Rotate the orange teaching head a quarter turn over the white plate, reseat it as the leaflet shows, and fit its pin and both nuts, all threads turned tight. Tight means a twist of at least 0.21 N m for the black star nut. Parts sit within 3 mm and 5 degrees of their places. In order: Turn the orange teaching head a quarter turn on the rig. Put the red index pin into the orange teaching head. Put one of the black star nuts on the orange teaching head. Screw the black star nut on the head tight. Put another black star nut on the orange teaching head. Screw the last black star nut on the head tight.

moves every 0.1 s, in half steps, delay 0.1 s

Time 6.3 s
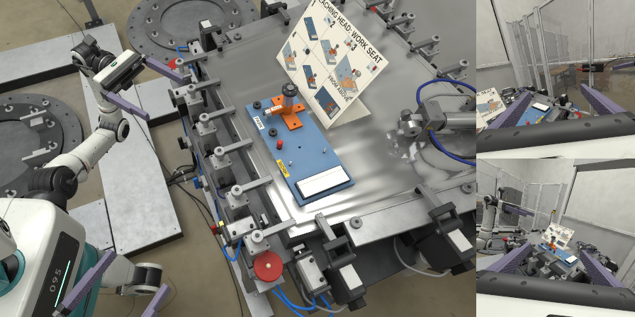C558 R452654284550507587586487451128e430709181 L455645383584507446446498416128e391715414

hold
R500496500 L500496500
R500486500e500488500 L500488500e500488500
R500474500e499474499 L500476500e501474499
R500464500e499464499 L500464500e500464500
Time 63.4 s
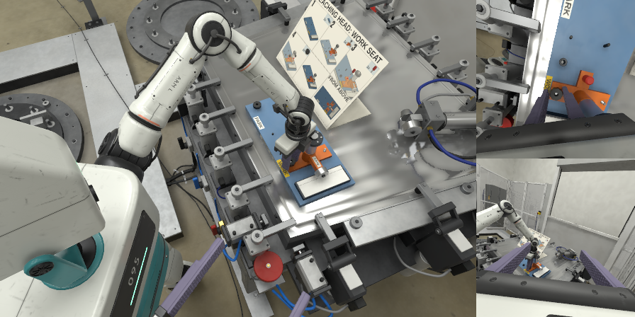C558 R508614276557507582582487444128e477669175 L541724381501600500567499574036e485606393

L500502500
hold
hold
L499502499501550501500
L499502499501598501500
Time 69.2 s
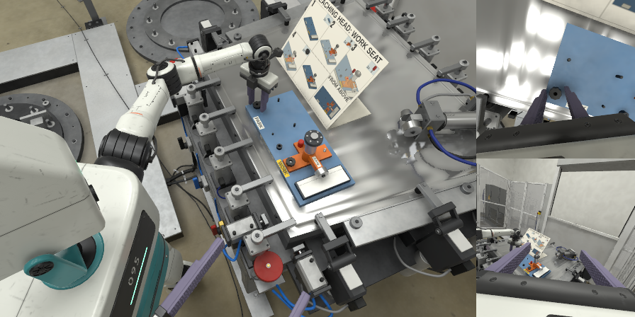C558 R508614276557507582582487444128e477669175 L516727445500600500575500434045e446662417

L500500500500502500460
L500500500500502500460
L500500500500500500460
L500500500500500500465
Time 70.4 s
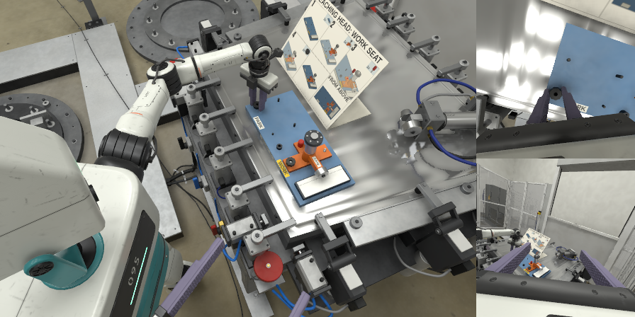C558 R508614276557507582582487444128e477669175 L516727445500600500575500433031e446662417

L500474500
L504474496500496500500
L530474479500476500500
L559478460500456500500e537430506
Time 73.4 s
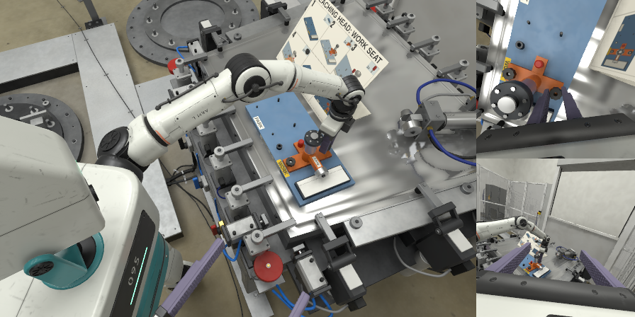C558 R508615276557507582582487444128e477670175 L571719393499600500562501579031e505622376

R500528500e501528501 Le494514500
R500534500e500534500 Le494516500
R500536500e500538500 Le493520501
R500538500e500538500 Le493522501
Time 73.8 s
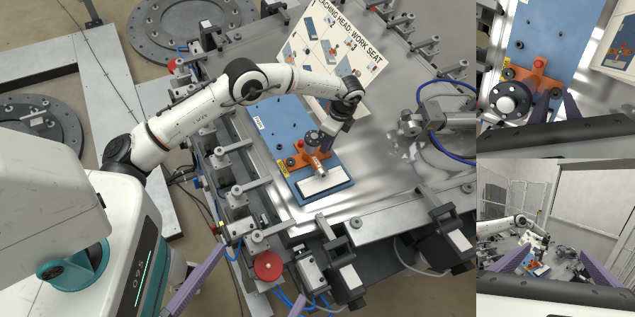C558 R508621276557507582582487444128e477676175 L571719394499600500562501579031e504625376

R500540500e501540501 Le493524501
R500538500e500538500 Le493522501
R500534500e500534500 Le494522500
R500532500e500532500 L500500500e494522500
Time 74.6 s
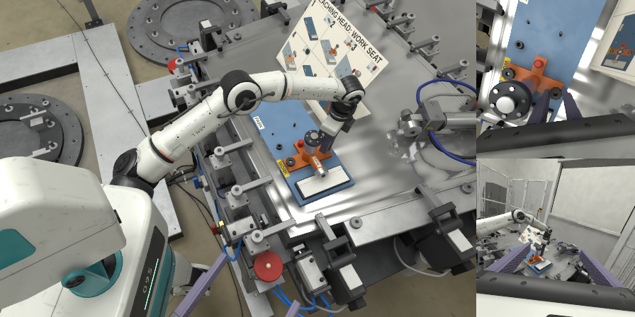C558 R509636276557507582582487444128e477691175 L571719394499600500562501579031e501634377

hold
hold
L500504500
L499508499499500501500
L499510499e501512510
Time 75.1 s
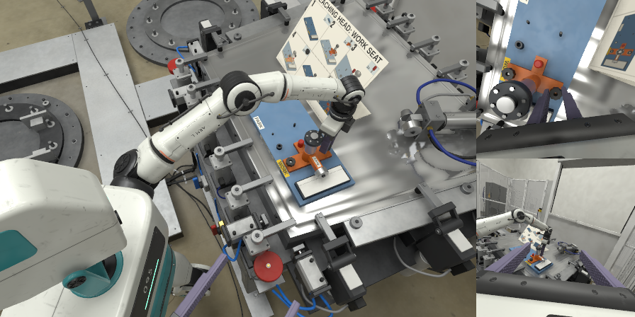C558 R508636276557507582582487444128e477691175 L571720394499600500562501579031e501635377

L500512500e498512513
L501512501e498510510
L500514500500508500500e497510511
L499510499499548499500e494514525
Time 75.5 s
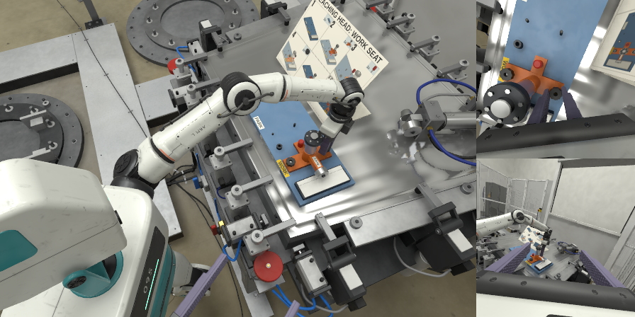C558 R509636276557507582582487444128e477691175 L571722394498600499562502578031e501637379

L500506500497590500500e492520527
L500506500497612500500
L500506497497616500500
L500506497496616501500
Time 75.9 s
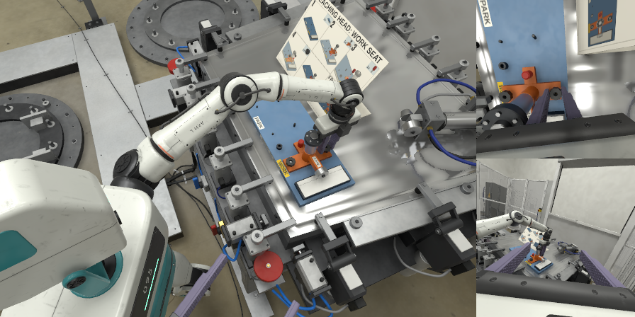C558 R508636276557507582582487444128e477691175 L571722394499600500594501534031e500639383

L499506499496616501500
L499506499496616501500
L499506499496618501500
L499506499496618501500
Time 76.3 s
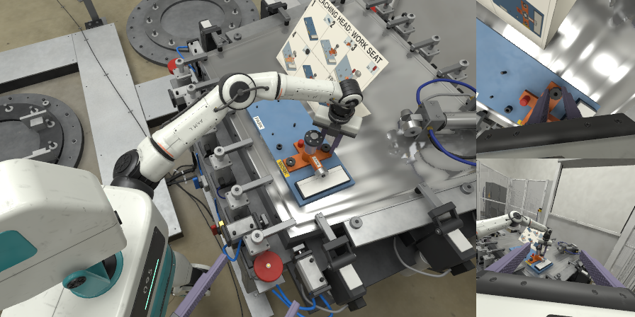C558 R508636276557507582582487444128e477691175 L571722394499600500587501450031e499641385

L499506499496616501500
L499506499496616501500
L499506499496616501500
L499506499497616500500
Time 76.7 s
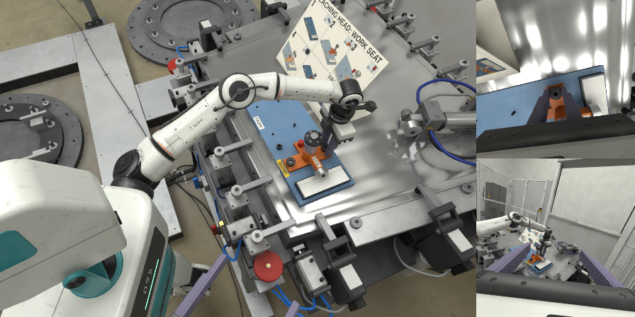C558 R508636276557507582582487444128e477691175 L571722394499600500518500402031e499642386

L499504499496616501500
L499504499496616501500
L497504500496618501500
L499504501496618501500
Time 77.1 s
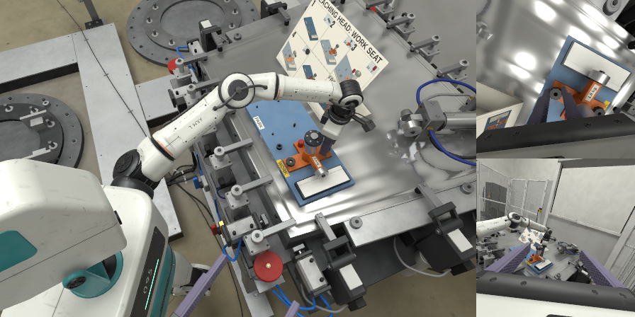C558 R508636276557507582582487444128e477691175 L571722394499600501437500422031e498643387

L499504501496616501500e500518511
L500504500496616501500
L500504500496616501500
L499504501497616503500
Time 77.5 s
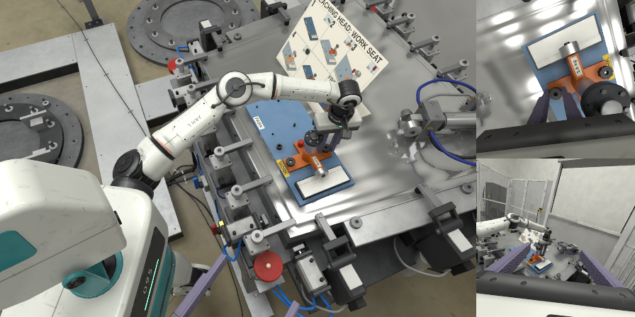C558 R508636276557507582582487444128e477691175 L571722394500600500400500498031e497645389

L500504500497616503500
L500504500499616501500
L500504500499608501500
L500504500499568501500
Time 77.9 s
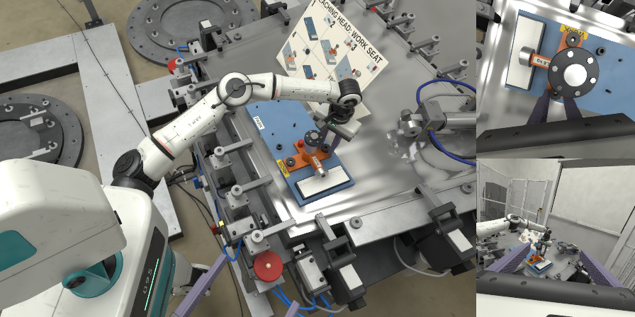C558 R508636276557507582582487444128e477691175 L571722394499600499434500575031e497647390

L500504500500526500500
hold
hold
L500504500499500501510
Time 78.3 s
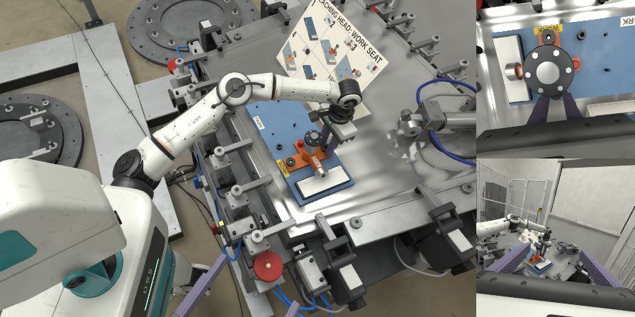C558 R508636276557507582582487444128e477691175 L571722394499600500459500591031e497647390

L500504500499500501505
L500504500500500500500
hold
hold
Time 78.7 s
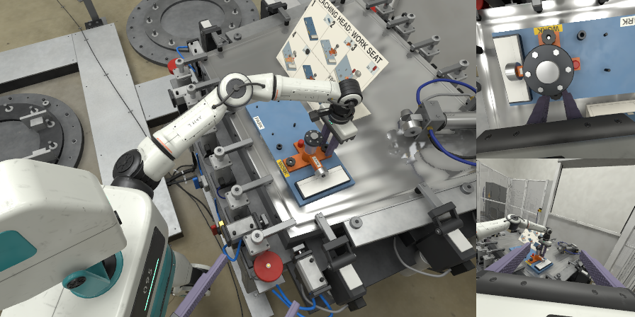C558 R508636276557507582582487444128e477691175 L571723394498600499459500591039e498647390

hold
L500498500500492500500
L500500500500452500500
L501500499501408501500
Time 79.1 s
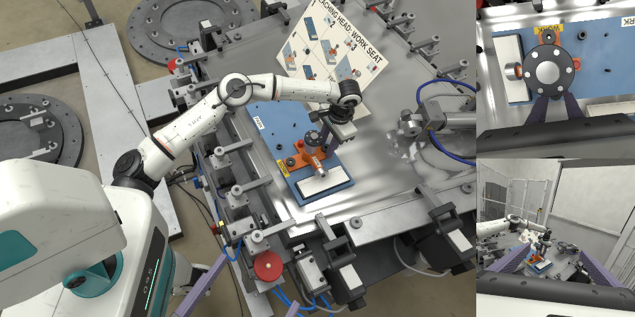C558 R509636276557507582582487444128e477691175 L571723394498600499453500588036e497647389

L501500499503390500500
L500500500503386500500
L500500500501384501500
L500498500501384501500
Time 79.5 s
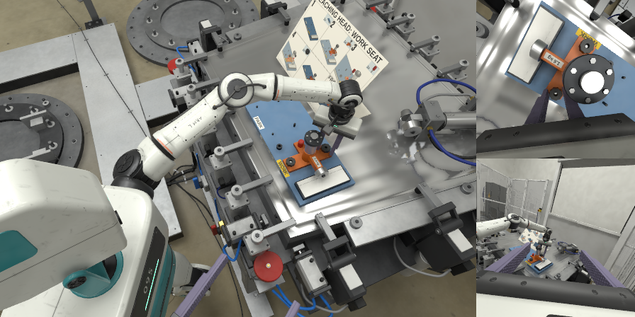C558 R509636276557507582582487444128e477691175 L571723394498600500407499536036e498645388

L500500500503384500500
L499500501503384500500
L500500500503386500500
L501500499503386500500
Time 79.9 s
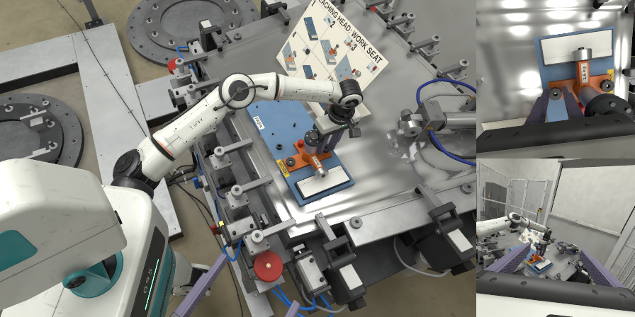C558 R508636276557507582582487444128e477691175 L571723394498600499413498451036e499643386

L500500500503384500500
L499500501503384500500
L500500500503386500500
L500500500503386500500
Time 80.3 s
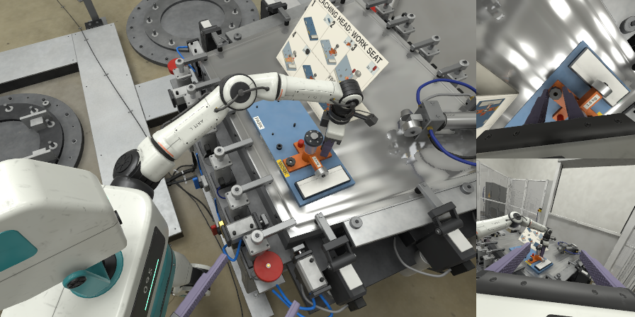C558 R509636276557507582582487444128e477691175 L571723394498600499481499402036e499641384

L500500500503384500500
L500500500503384500500e502496496
L500500500503386500500
L499500501501386501500
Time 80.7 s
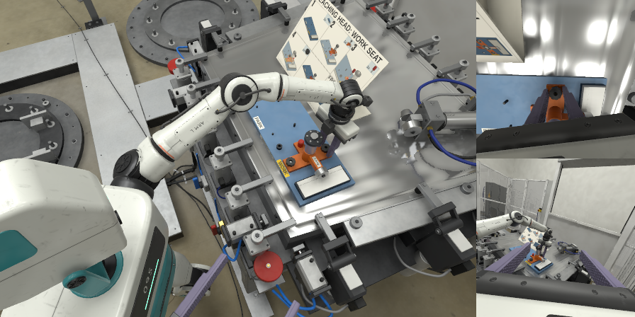C558 R509636276557507582582487444128e477691175 L571723394498600499571501429036e500639382

L500498500501384501500
L500500500503384500500e502496496
L500500500503386500500
L500500500503386500500e499500501
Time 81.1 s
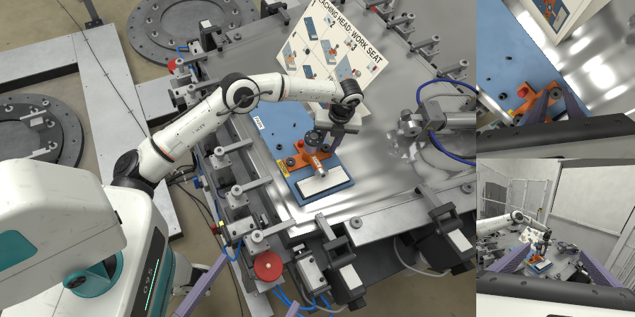C558 R509636276557507582582487444128e477691175 L571723394498600499600502497036e500638381

L501498499503384500500
L500500500501384501500e500502500
L500500500501384501500
L499502501501392501464
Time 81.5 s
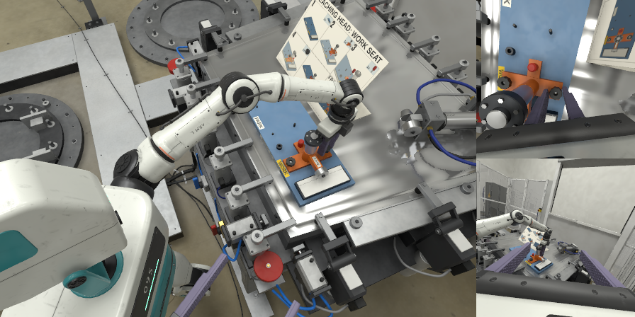C558 R509636276557507582582487444128e477691175 L571722393499600499567501574036e500638381

L500500500503434500500
L500500500500478500500e500502503
L500500500500496500500
hold
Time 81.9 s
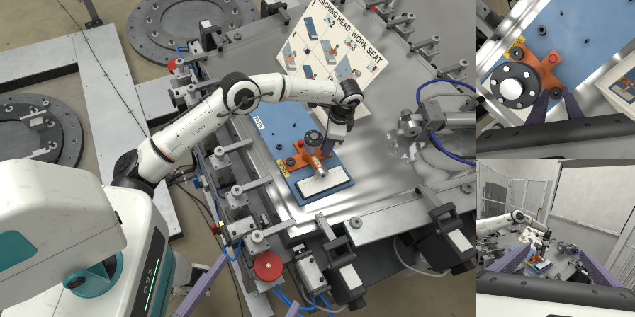C558 R508636276557507582582487444128e477691175 L571723393499600499521501598036e501637380

hold
hold
hold
L500502500500550500500
L500502500497598500500
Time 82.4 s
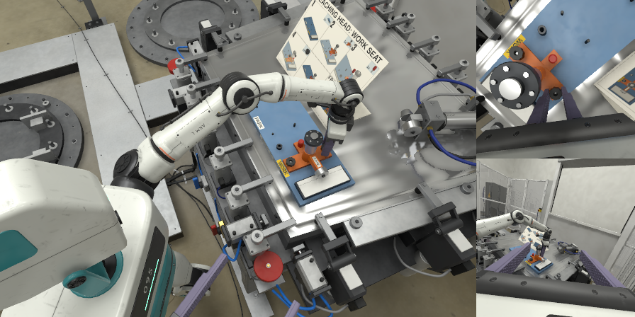C558 R509636276557507582582487444128e477691175 L571723394499600499521501598030e501637380

L500502500497614500500
L500502500497616500500
L499502499497616500500
L499502499494616500500
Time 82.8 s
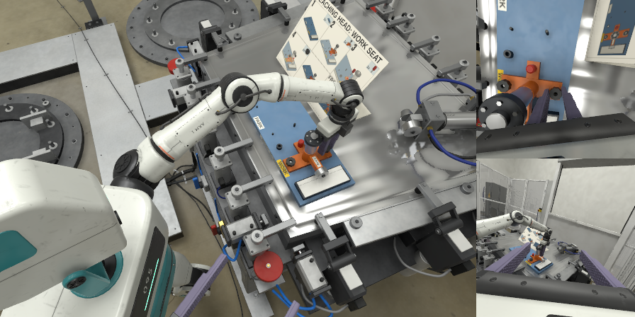C558 R508636276557507582582487444128e477691175 L571723394498600500584501554030e500639382

L499502499496616501500e497516517
L500502500496618501500
L500502500496618501500
L500502500497616500500
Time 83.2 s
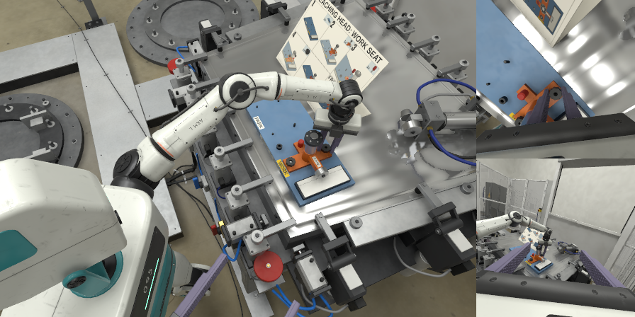C558 R508636276557507582582487444128e477691175 L571723394499600500595501469030e499641385

L500502500497616500500
L500502500497616500500
L500502500497616500500
L500500500496616501500
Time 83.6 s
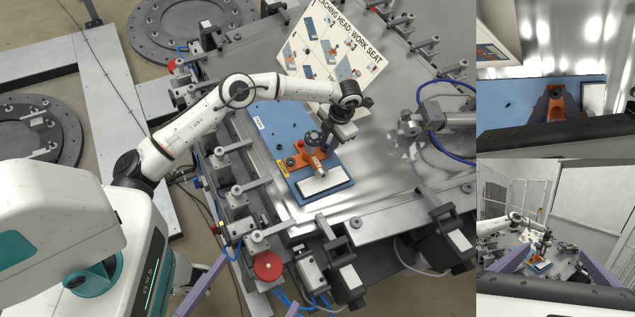C558 R508636276557507582582487444128e477691175 L571723394499600500537501407030e499642386

L500500500496616501500e497518511
L500500500494616500500
L500500500494616500500
L500500500494616500500
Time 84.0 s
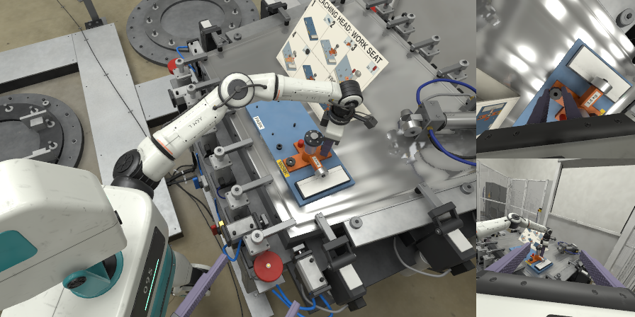C558 R508636276557507582582487444128e477691175 L571723394498600500453500412030e498645388

L500500500496616501500
L500500500496616501500
L500500500496616501500
L500500500496616501500
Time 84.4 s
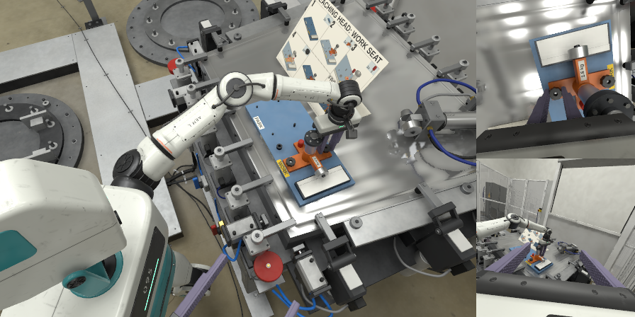C558 R508636276557507582582487444128e477691175 L571723394499600500402499480030e497646389

L500500500497618503500
L500500500499618501500
L500500500497616500500
L500500500497608500510e502496496
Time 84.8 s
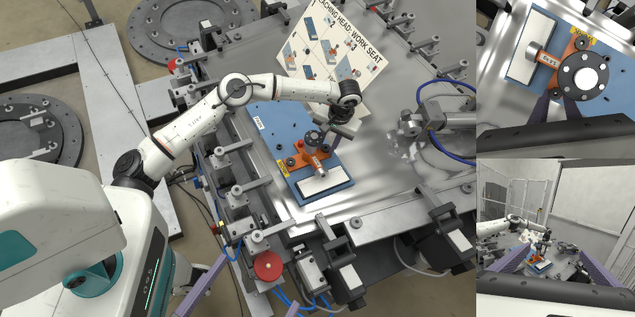C558 R508636276557507582582487444128e477691175 L571723394499600499422499563030e497647389

L500500500499568501505
L500500500500524500500
hold
hold
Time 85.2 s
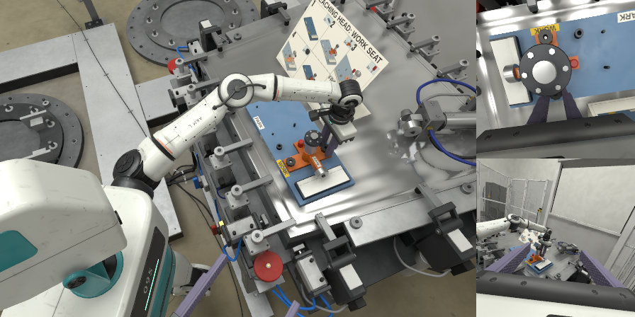C558 R509636276557507582582487444128e477691175 L571723394498600500464500593030e498646389

hold
hold
hold
L500500500500452500500
L500500500500402500500
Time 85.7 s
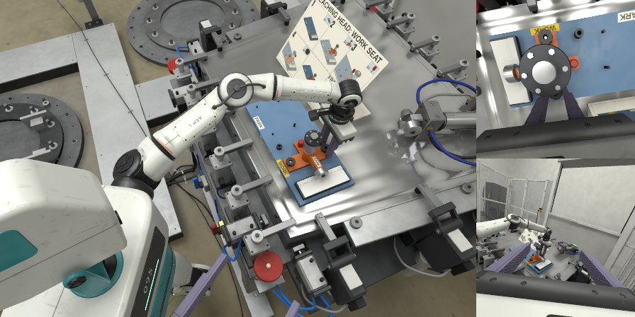C558 R509636276557507582582487444128e477691175 L571723394498600499460500592035e498646389

L500500500501384501500
L500500500503384500500
L501498499503384500500
L499498499501384501500
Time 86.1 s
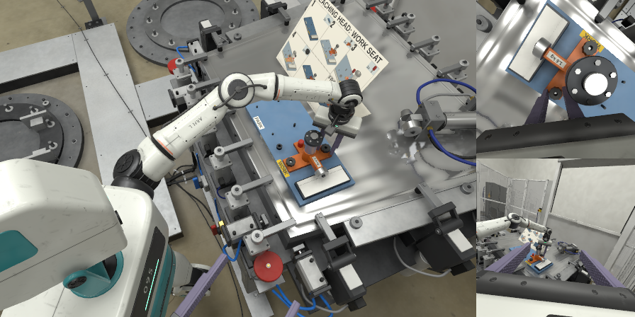C558 R509636276557507582582487444128e477691175 L571723394499600500404499529035e498645388

L500500500501384501500e500498497
L500500500503384500500
L500502500503382500500
L500500500503382500500
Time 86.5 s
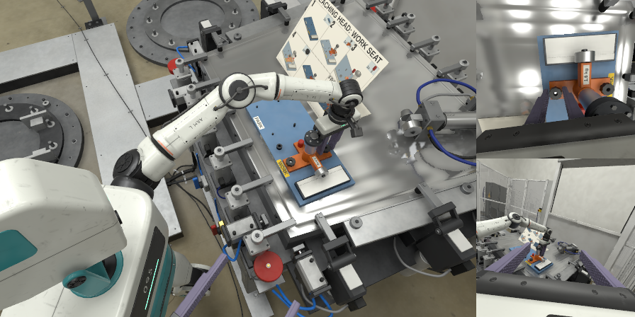C558 R509636276557507582582487444128e477691175 L571723394498600499416498445035e499643387

L500500500503384500500
L500500500503384500500
L500500500503384500500
L500500500503384500500
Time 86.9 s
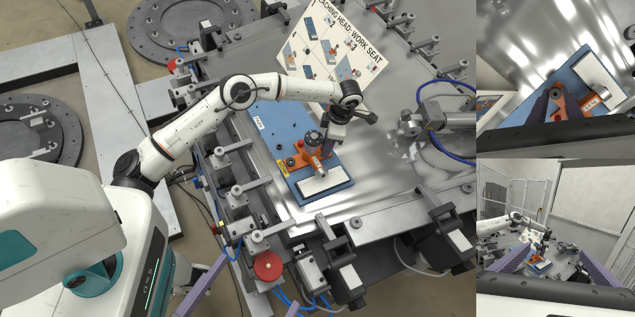C558 R509636276557507582582487444128e477691175 L571723394498600500489499401035e499641384

L500500500503384500500
L500500500503384500500
L500500500503384500500e499496496
L500500500501384501500
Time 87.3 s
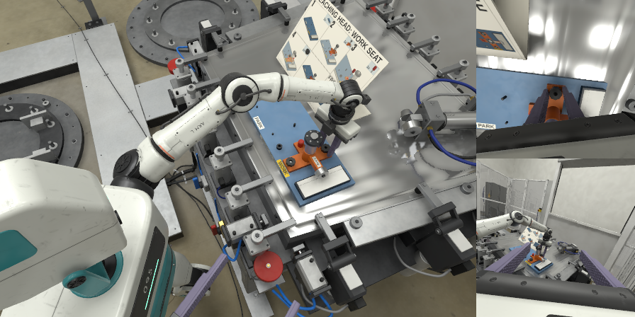C558 R509636276557507582582487444128e477691175 L571723394498600500569501428035e500639382

L499500501501382501500
L500500500503382500500e500494497
L500500500503384500500
L500500500503384500500e499500501
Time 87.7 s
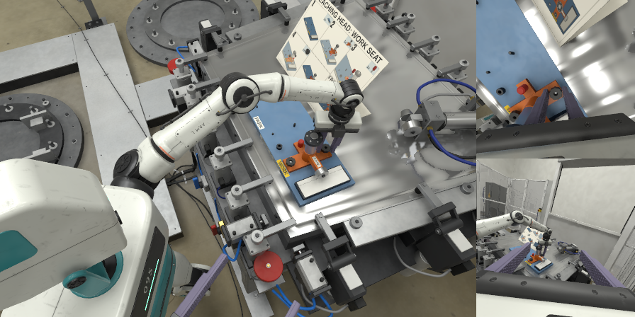C558 R509636276557507582582487444128e477691175 L571723394498600499600502508035e500638381

L500500500503384500500
L500500500501384501500e496502501
L500498500501384501500
L499500501501390501464
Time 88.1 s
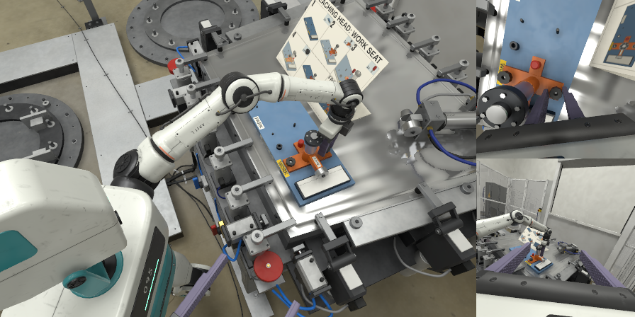C558 R508636276557507582582487444128e477691175 L571723394499600499558502582035e500638381

L501500499503432500500
L500502500500476500500
L500502500
hold
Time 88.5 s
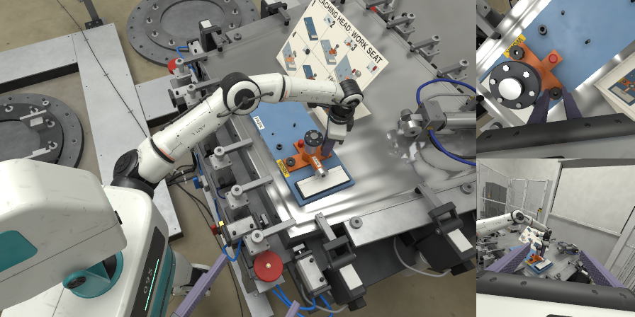C558 R508636276557507582582487444128e477691175 L571723394499600499520501598030e501637379

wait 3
L499502499499548501500
L499502499497598500500
L499502499497616500500
L499502499497616500500
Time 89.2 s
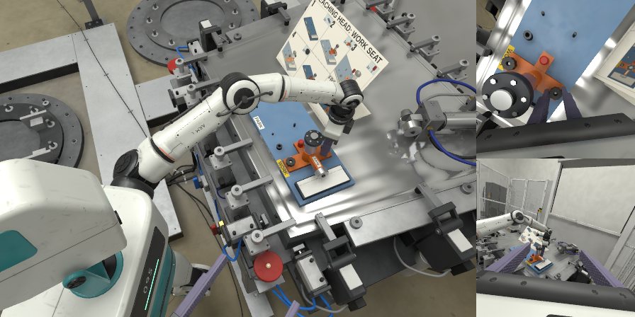C558 R508636276557507582582487444128e477691175 L571723394499600500553501585030e500638380

L499502499496616501500
L500502500496618501500e497518517
L500502500496618501500
L500502500496616501500
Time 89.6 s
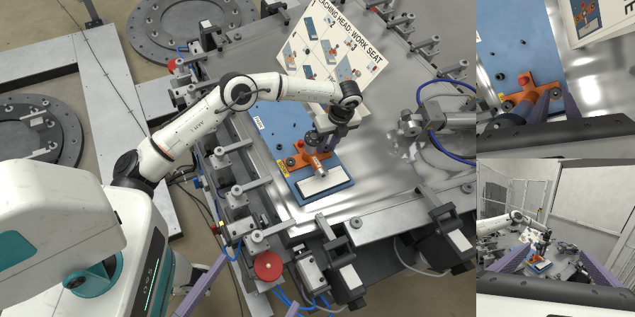C558 R508636276557507582582487444128e477691175 L571723394499600501599501514030e499639383

L500502500496616501500
L500502500496616501500
L500502500497616500500
L500502500497616500500
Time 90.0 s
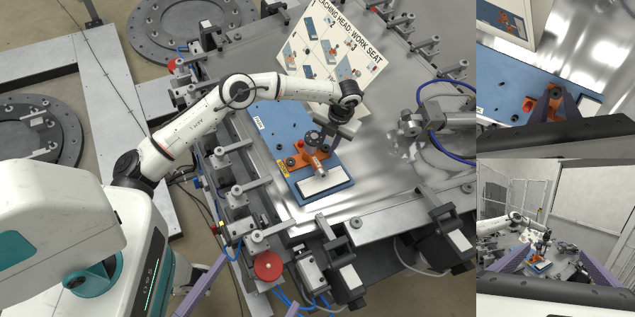C558 R508636276557507582582487444128e477691175 L571723394499600499574501433030e499642385

L500502500497616500500
L500502500497616500500e497514511
L500502500496618501500
L500502500496618501500
